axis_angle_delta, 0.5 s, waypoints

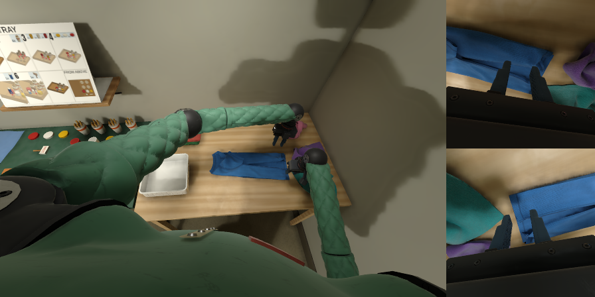R 591 -240 860, 14 15 -98, -20 97 12, 31. L 735 -156 890, -20 9 -98, 16 -98 -12, 33. Base. Camera 132 13 1678, 53 13 -84, 23 -97 0

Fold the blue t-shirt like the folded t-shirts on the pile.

right position: 0.2 0.0 -4.3; rotation: -0.15 -0.92 -0.37 0.1
left position: -0.8 -5.4 -6.8; rotation: -0.28 -0.72 -0.64 0.7
base: 0.0 0.0 0.0
